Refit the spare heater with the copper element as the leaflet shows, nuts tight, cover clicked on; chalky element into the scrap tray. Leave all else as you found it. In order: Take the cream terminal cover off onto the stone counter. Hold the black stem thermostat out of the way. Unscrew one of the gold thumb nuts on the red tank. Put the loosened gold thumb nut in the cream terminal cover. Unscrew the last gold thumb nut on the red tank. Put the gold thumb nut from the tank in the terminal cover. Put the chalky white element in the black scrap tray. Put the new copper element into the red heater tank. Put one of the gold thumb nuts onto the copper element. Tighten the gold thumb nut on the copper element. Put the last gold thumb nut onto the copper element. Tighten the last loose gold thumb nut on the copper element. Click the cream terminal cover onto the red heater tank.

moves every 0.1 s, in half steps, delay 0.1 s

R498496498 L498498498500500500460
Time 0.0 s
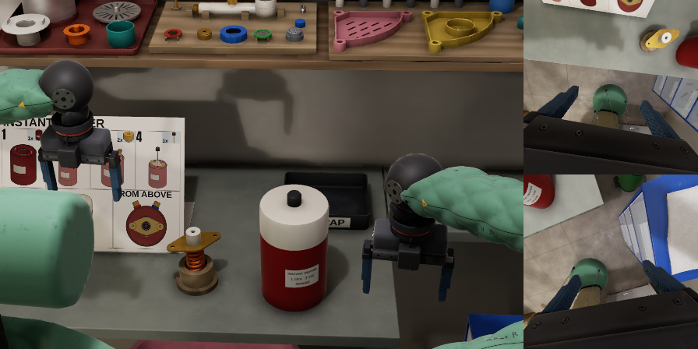C535 R554728497500600500598500482110e609638388 L418713547500600500598500482110e294675528

L514500502500500500460
L540504508500500500460
L575510517500500500460
L605514525502500500469e603502553
L624518530e624502556
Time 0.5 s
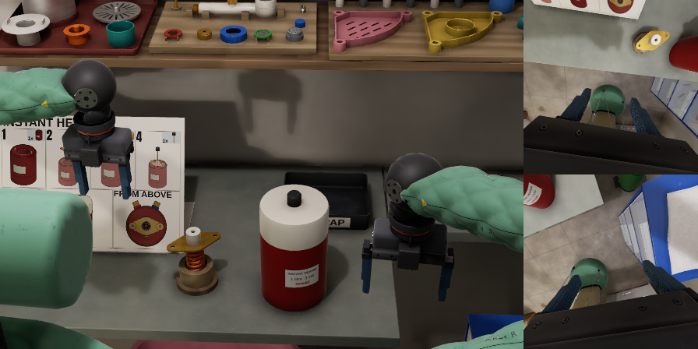C535 R554728497500600500598500482110e609638388 L430715550500600500598500482058e303675533

L626516530e625504550
L626516530e628506544
L623514528e631508537
L622516528e628510529
L626516530e635512524
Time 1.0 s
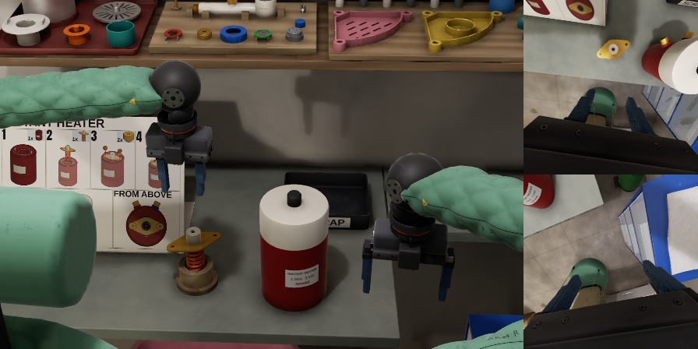C535 R554728497500600500598500483110e609637388 L464720559499600500598501482055e335675545

R497498496 L624516530e632512517
L626516530
L626516530
L620516529
L601512525
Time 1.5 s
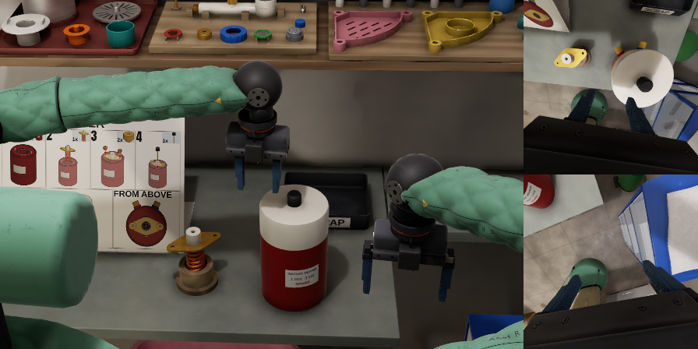C535 R554729497500600500598500482110e609637388 L499725567499600500598501482055e370677549

L569506516
L536502509
L513498506
L504498501
hold
